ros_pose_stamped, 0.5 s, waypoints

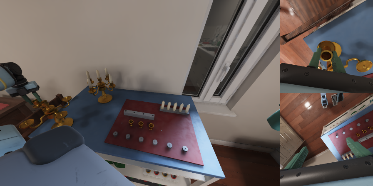R 335 -147 479, 0 0 -100, 0 100 0, 110. L 217 836 196, 0 -5 -100, 92 -38 2, 30. Base. Head 30 36. Camera 164 43 589, 70 40 -59, 50 -87 0
right_pose: {position: {x: 0.3347, y: -0.1473, z: 0.4794}, orientation: {x: 0.001, y: 1.000, z: 0.001, w: 0.002}}
right_gripper: {position: 0.1100}
left_pose: {position: {x: 0.2170, y: 0.8363, z: 0.1958}, orientation: {x: 0.831, y: 0.556, z: -0.012, w: 0.020}}
left_gripper: {position: 0.0299}
base: {forward: 0.0000, left: 0.0000, turn_left: 0.000}
head: {pan: 0.525, tilt: 0.635}

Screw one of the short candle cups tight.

right_pose: {position: {x: 0.3341, y: -0.1471, z: 0.4805}, orientation: {x: 0.001, y: 1.000, z: 0.000, w: 0.000}}
left_pose: {position: {x: 0.2170, y: 0.8363, z: 0.1958}, orientation: {x: 0.831, y: 0.556, z: -0.013, w: 0.021}}
left_gripper: {position: 0.0449}
base: {forward: 0.0001, left: -0.0001, turn_left: 0.000}
